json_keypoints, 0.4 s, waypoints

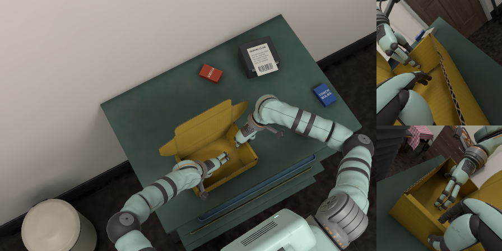R 448 -245 827, 0 -8 -100, 15 99 -8, 8, tips 13 31 103, 13 65 108, 5 38 55. L 434 -102 791, 0 0 -100, -15 99 0, 81, tips 13 31 89, 18 -110 90, 4 -111 91. Base. Camera 37 166 2469, 33 -16 -93, -56 -82 -5
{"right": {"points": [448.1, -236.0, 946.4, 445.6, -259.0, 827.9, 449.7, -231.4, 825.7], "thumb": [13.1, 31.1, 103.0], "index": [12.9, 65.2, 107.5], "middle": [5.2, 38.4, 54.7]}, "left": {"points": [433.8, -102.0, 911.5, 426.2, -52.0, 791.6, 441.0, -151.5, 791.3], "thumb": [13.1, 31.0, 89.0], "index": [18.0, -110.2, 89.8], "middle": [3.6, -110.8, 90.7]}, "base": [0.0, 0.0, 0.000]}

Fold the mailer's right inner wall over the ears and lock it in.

{"right": {"points": [448.6, -237.0, 942.6, 446.0, -255.4, 823.6, 449.0, -235.2, 822.2], "thumb": [17.8, 71.3, 87.2], "index": [15.6, 40.0, 98.2], "middle": [5.2, 36.9, 55.3]}, "left": {"points": [434.2, -102.2, 910.9, 426.5, -52.2, 791.0, 441.3, -151.7, 790.7], "thumb": [12.9, 30.8, 89.2], "index": [17.9, -110.1, 89.8], "middle": [3.7, -110.0, 90.8]}, "base": [0.1, 0.1, 0.000]}
